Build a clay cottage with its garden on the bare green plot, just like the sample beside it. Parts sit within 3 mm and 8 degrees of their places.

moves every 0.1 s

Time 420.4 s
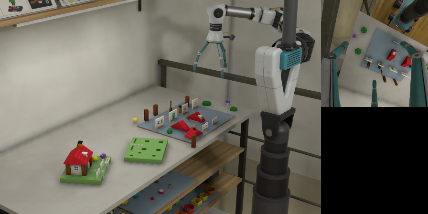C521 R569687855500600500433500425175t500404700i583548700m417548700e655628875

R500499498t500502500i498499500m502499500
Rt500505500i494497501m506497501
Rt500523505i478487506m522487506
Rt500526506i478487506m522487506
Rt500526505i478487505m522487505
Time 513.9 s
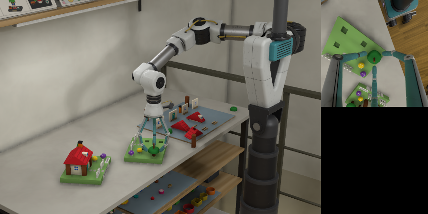C521 R496729727500600500497500400055t500466700i529517700m471517700e546622792

R517463531
R526471548
R534483559e532478555
R539493565e538482558
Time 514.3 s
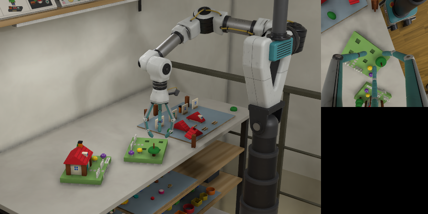C521 R503719741499600500497500400055t500466700i529517700m470517700e554613807

R540497567
R541499566
R541499565
R543499565
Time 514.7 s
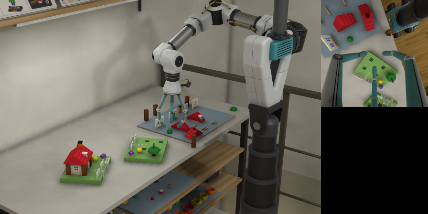C521 R516719764499600500497500400055t500466700i529517700m470517700e569608826

R543499564
R544499563
R544500562e561495537
R545500562e564496533
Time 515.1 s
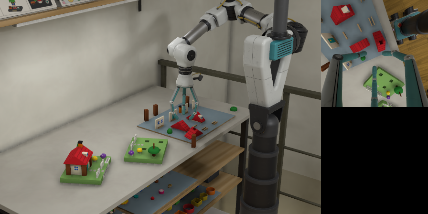C521 R531719786499600499497499400055t500466700i529517700m470517700e589606841

R545501562e568497530
R546501561e572500527
R547502560
R548502559e578514519
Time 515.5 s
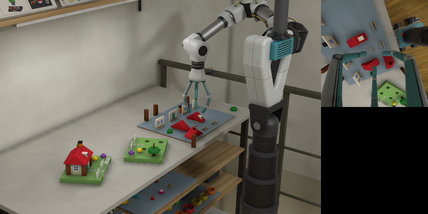C521 R546719808499600499497499400055t500466700i529517700m470517700e613605851

R549503559e580518514
R550504558
R550504558e577520502
R550506557e573521497
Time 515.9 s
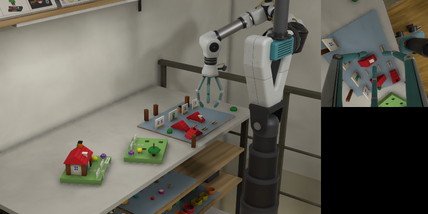C521 R563721829499600499497499400055t500466700i529517700m470517700e640611855

R551507557
R552510556
R551512555
R551516553
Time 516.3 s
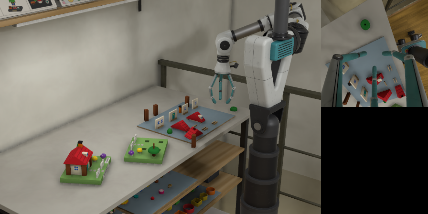C521 R581724848499600499497499400055t500466700i529517700m470517700e663617852

R548520550
R542525542
R533527532
R521526520
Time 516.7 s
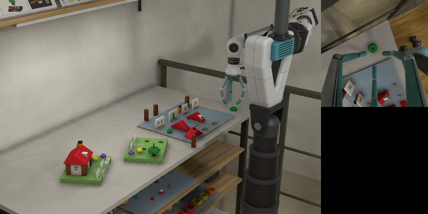C521 R595732864499600499497499400055t500466700i529517700m470517700e675622848

R512521511
R505513504
hold
hold
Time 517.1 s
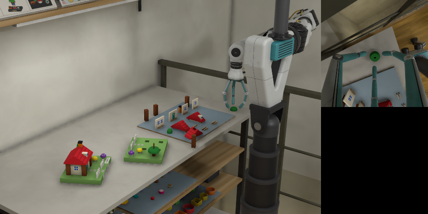C521 R599738867500600500497500400055t500466700i529517700m470517700e675623848

hold
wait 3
R499498497
hold
hold
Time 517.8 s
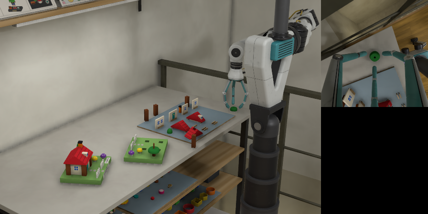C521 R598738867500600500497500400055t500466700i529517700m470517700e675623848

hold
R500503499t500501500i499499500m501499500
R500508499t500503499i497498499m503498499
R500511499t500512497i486491496m514492496
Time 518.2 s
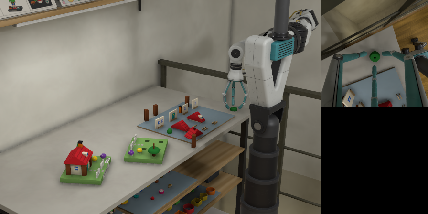C521 R598740867500600500497500400051t500468699i527516699m472516699e674624848

R500510498t500502500i498498500m502499500
Rt500510498i488493497m512493497
R501502499t500496501i506504502m494503502
Rt500497501
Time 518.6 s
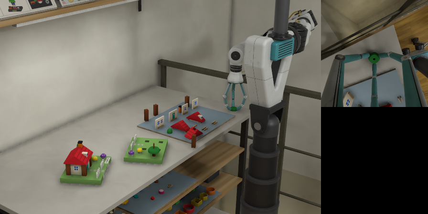C521 R598742867500600500497500400037t500474698i521512698m479512698e673624849

Rt500493502i508505503m492505503
Rt500498501i503502501m497502501
hold
Rt500505500i495497500m505497500
Rt500505500
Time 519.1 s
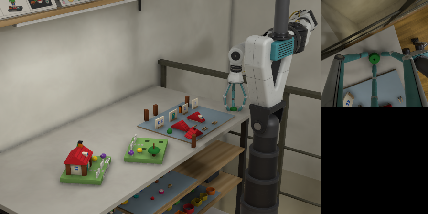C521 R598743867500600500497500400043t500472700i524514700m476514700e673624849

Rt500505500i495497500m505497500
Rt500505500i495497500m505497500
Rt500505500i495497500m505497500
Rt500505500i495497500m505497500
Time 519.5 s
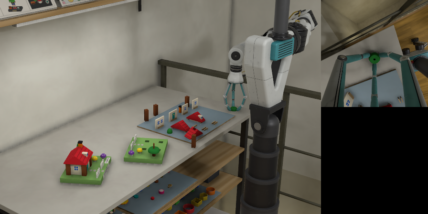C521 R598743867500600500497500400033t500477700i520511700m480511700e673624849

Rt500502499i497498499m504498499
R500499498t500506498i492495497m509495497
Rt500509497i489493496m512493496
Ri489494496
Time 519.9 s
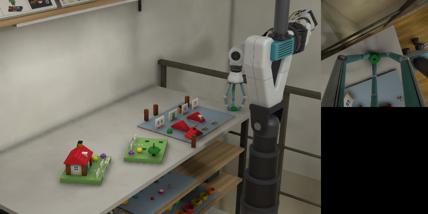C521 R598743867500600500497500400031t500478699i519510700m481511700e673624848

R499493498
R499484497
R494472491
R486462480t500508498
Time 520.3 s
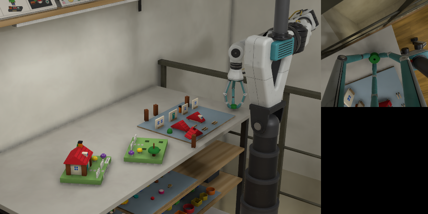C521 R597737866499600500497500400030t500478699i519511699m481511700e675624848

R475458467
R466461454
R460467446
R458473441e464489513
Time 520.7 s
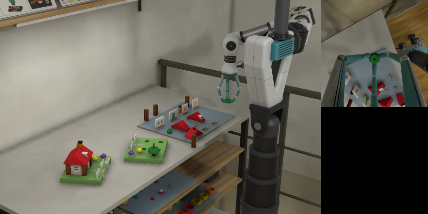C521 R586725851499600500497500400030t500478699i518511699m481511700e671621849

R456478439e456489514
R456482438e450489513
R455486438e443490511
R455488438
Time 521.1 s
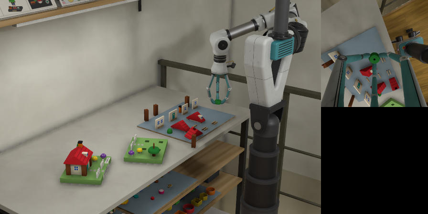C521 R571719831500600500497500400030t500478699i518511699m481511700e654617854

R455489437
R455490437
R455492437e430496497
R455493437e426495491
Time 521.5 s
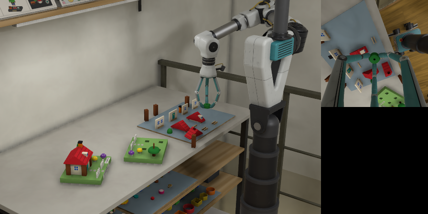C521 R556716810500600500497500400030t500478699i518511699m481511700e629614855

R454494437
R454494437
R455496437
R455496437
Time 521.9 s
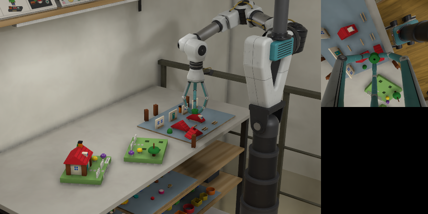C521 R540715789500600500497500400030t500478699i518511699m481511700e602614849

R455497437e433502467
R455497437
R455498437
R455498437
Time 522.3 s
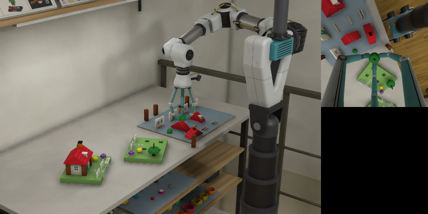C521 R525714767500600500497500400030t500478699i518511699m481511700e579615836

R455499437
R455499437
R455501437i489495497m511493496
R456504438
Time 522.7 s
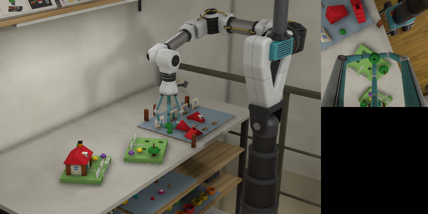C521 R509715746500600500497500400030t500478699i518511699m481511700e561618818

R458506442
R463509449
R472512460
R481514472
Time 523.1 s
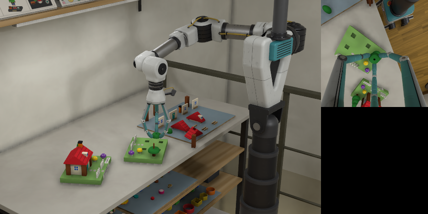C521 R497718730501600500497500400030t500478699i518511699m481510700e550623800

R489513484
hold
hold
hold
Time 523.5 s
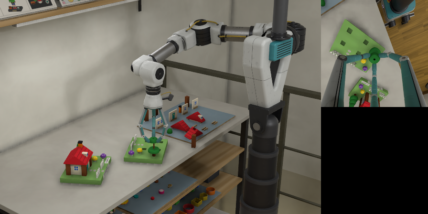C521 R495721727500600500497500400030t500478699i518511699m481510700e548625796

hold
R501499499
hold
R502500499
hold
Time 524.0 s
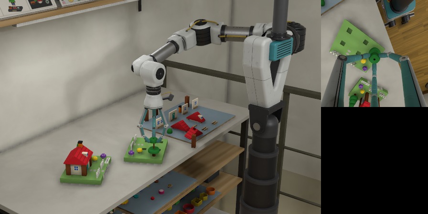C521 R495721727500600500497500400030t500478699i518511699m481510700e548625796

hold
Ri490494497
hold
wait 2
R501500499
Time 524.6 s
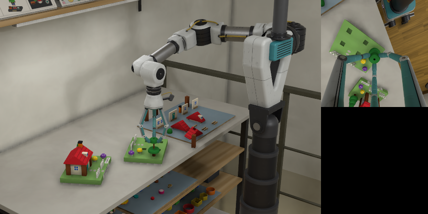C521 R495721727500600500497500400030t500478699i518511699m481510700e548625796

R501502498
R501503498
R500503498
R500502499
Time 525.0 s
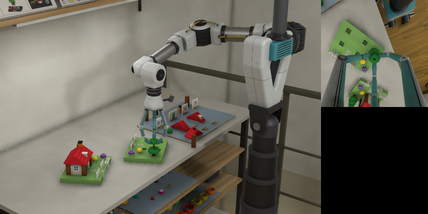C521 R495722727500600500497500400030t500478699i518511699m481510700e548626796

R500503499
R501504500
R501506500
R501506500
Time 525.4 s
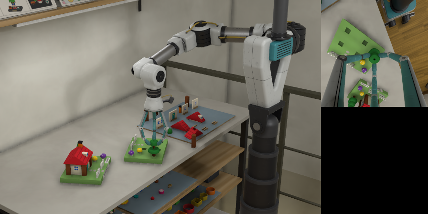C521 R496724727500600500497500400030t500478699i518511699m481510700e548627795

R501507499
R501506499
R501506499
R500506499
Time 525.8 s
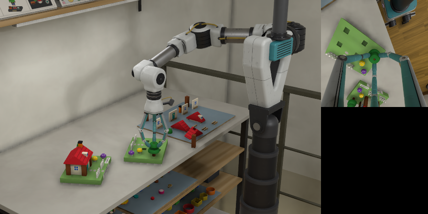C521 R496726727500600500497500400030t500478699i518511699m481510700e548628795

R500507499
R500507499
R501505499
hold
